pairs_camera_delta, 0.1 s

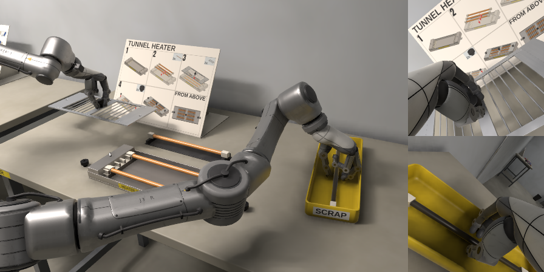R 354 99 1053, 5 89 45, 94 11 -33, 22, tips 16 32 134, 26 70 135, 7 70 135, -11 45 65. L -356 -112 1354, 9 90 43, -54 41 -73, 11, tips 16 -37 133, 26 -63 135, 6 -66 135, -11 -42 62. Base. Camera 605, -6 -89 -46

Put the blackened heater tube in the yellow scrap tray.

R: position x=-1 y=-18 z=-9 rotation rx=+0.4 ry=+0.1 rz=-0.3 grip=+4 thumb thumb_x=+0 thumb_y=-1 thumb_z=+0 index index_x=+0 index_y=+2 index_z=+0 middle middle_x=+0 middle_y=+1 middle_z=+0 ring ring_x=+0 ring_y=-2 ring_z=+6 | L: position x=+0 y=-1 z=-1 rotation rx=+0.1 ry=+0.0 rz=+0.0 grip=-11 thumb thumb_x=-3 thumb_y=-13 thumb_z=-4 index index_x=-1 index_y=+6 index_z=-2 middle middle_x=+1 middle_y=+6 middle_z=-2 ring ring_x=+0 ring_y=-1 ring_z=+0 | base forward=+0 left=+0 turn_left=+0.0
